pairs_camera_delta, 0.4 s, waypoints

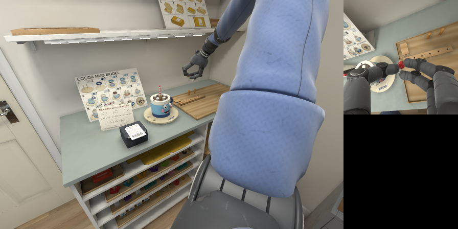R 119 -262 1011, -40 51 76, 90 8 42, 4, tips 0 -15 158, 15 15 160, -15 8 159. Base. Head -60 32. Camera 561, 0 -85 -53

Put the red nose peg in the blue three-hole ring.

position x=-49 y=+41 z=-63 rotation rx=+17.2 ry=-12.0 rz=+12.6 grip=-3 thumb thumb_x=+0 thumb_y=+1 thumb_z=-1 index index_x=+0 index_y=-3 index_z=-1 middle middle_x=+0 middle_y=+0 middle_z=+0 | base forward=+0 left=+0 turn_left=+0.0
